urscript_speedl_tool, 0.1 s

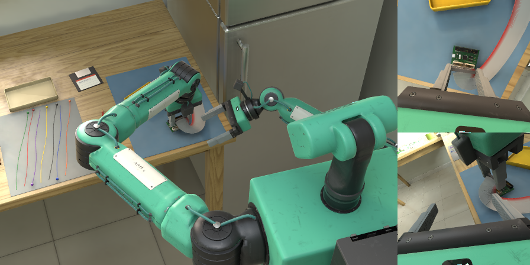R 11 1395 1239, -89 41 -20, -15 14 98, 110. L -75 1413 1301, -9 98 15, 89 1 46, 47. Camera 1463, -1 75 66, 100 1 0

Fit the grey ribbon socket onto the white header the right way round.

speedl(in_tool([0.000, 0.000, 0.000, 0.00, 0.00, 0.00]), a=5) # right
rq_move(0) # right
speedl(in_tool([0.000, 0.000, 0.000, 0.00, 0.00, 0.00]), a=5) # left
rq_move(169) # left
